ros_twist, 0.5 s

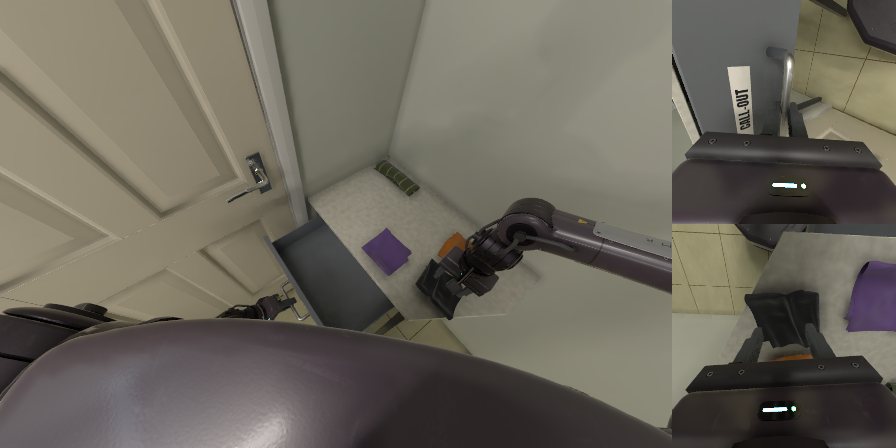R 362 -266 887, 0 1 -100, 62 78 0, 61. L 288 193 682, 52 -52 -67, -47 48 -74, 12. Base. Head 9 57. Camera 125 9 1487, 53 8 -84, 15 -99 0

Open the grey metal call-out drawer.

right_twist: {linear: {x: 0.000, y: 0.000, z: 0.000}, angular: {x: 0.00, y: 0.00, z: 0.00}}
right_gripper: {position: 0.061}
left_twist: {linear: {x: -0.011, y: 0.011, z: 0.000}, angular: {x: 0.00, y: 0.00, z: 0.00}}
left_gripper: {position: 0.000}
cmd_vel: {linear: {x: 0.000, y: 0.000}, angular: {z: 0.000}}
head: {pan: 0.00, tilt: 0.00}
